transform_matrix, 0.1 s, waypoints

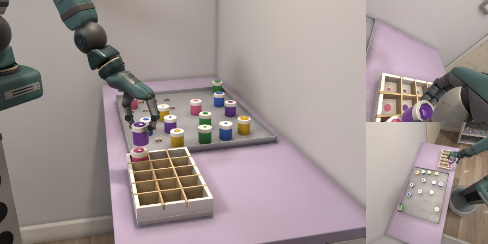R 125 -449 139, 1 0 -100, 10 -99 0, 33, tips 15 22 124, 21 69 125, 4 71 125. Base. Camera -596 -1022 504, 79 49 -37, 52 -85 -2
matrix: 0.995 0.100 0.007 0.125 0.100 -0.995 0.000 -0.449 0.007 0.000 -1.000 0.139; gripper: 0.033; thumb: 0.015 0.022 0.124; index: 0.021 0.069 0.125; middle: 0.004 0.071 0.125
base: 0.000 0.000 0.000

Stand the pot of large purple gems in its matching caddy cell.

matrix: 0.999 0.048 -0.004 0.098 0.048 -0.999 -0.002 -0.466 -0.005 0.001 -1.000 0.126; gripper: 0.019; thumb: 0.016 0.034 0.122; index: 0.021 0.063 0.124; middle: 0.004 0.067 0.124
